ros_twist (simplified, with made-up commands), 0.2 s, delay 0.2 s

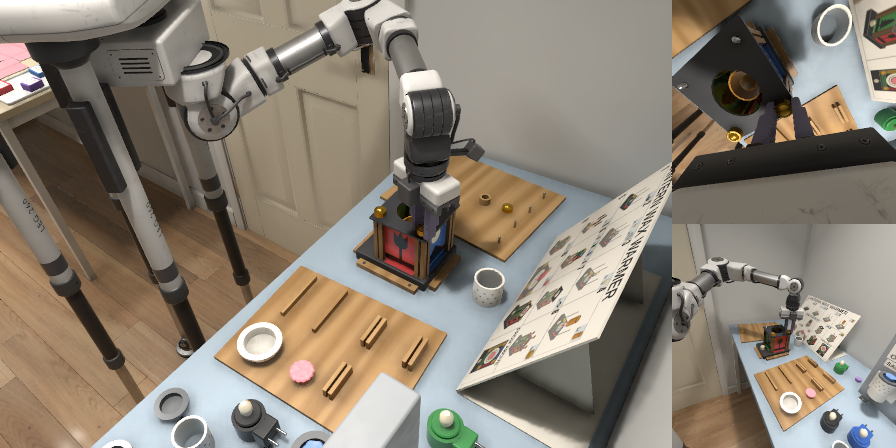R 662 -192 145, 0 1 -100, 65 -76 0, 22. Base. Camera 648 -860 754, -15 73 -66, 99 13 -8

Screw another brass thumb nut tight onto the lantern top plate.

twist: {linear: {x: -0.003, y: 0.001, z: 0.000}, angular: {x: 0.01, y: 0.00, z: -1.98}}
gripper: {position: 0.000}
cmd_vel: {linear: {x: 0.000, y: 0.000}, angular: {z: 0.00}}
